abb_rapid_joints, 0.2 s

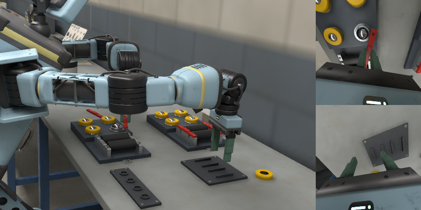R joints 128 50 -99 66 97 -92 15, 605 -429 97, -2 1 -100, -1 100 1, 70. L joints 123 5 -89 99 94 -90 -7, 411 -61 87, -1 -1 -100, 98 -19 -1, 13. Torso joints 374. Base. Camera 53 -1456 564, 31 91 -28, 95 -31 6
T_ROB_R: MoveAbsJ [128.5,49.6,-98.7,66.0,96.8,-91.7,15.3], vmax, fine, tool0;
T_ROB_R: g_MoveTo 69.7;
T_ROB_L: MoveAbsJ [123.0,4.8,-88.7,98.6,94.3,-90.2,-7.3], vmax, fine, tool0;
T_ROB_L: g_MoveTo 12.9;
Set_torso [374.3];
Set_base [0.0,0.0,0.0];

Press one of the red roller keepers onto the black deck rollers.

T_ROB_R: MoveAbsJ [127.1,47.6,-98.7,60.7,95.9,-90.7,12.3], vmax, fine, tool0;
T_ROB_L: MoveAbsJ [123.0,4.8,-88.6,98.6,94.3,-90.2,-7.2], vmax, fine, tool0;
T_ROB_L: g_MoveTo 0.0;
Set_base [-0.1,-0.1,0.0];
